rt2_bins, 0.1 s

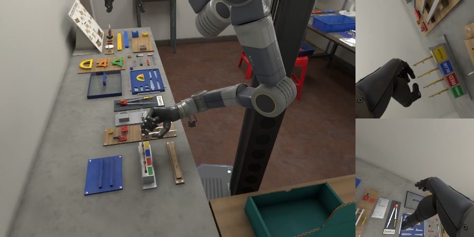R 427 -43 469, 0 0 -100, 100 0 0, 96, tips 15 -12 123, 21 106 124, 4 106 125, -13 107 122, -28 104 102. L 327 230 124, 37 90 -22, -92 38 -1, 5, tips 17 -32 106, 18 -61 108, 7 -44 74, -10 -40 66, -22 -39 60. Base. Camera 187 850 700, 5 -78 -62, -100 -7 0

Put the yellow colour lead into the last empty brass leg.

0 128 128 128 128 128 128 0 128 128 128 128 128 128 128 128 128 128 128 128 128 128 128 113 130 119 124 131 139 242 128 128 128 128 128 128 128 128 128 128 128 128 128 128 128 128 128 128
